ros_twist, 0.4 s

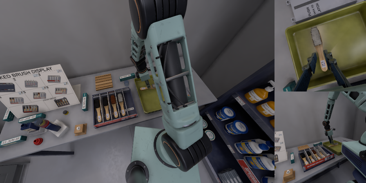R 458 108 60, 9 -29 -95, -95 -31 1, 28. Base. Camera -12 142 696, 53 6 -85, 11 -99 0

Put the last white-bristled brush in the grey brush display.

twist: {linear: {x: -0.004, y: 0.007, z: -0.043}, angular: {x: 0.01, y: 0.00, z: 0.00}}
gripper: {position: 0.028}
cmd_vel: {linear: {x: 0.000, y: 0.000}, angular: {z: 0.000}}
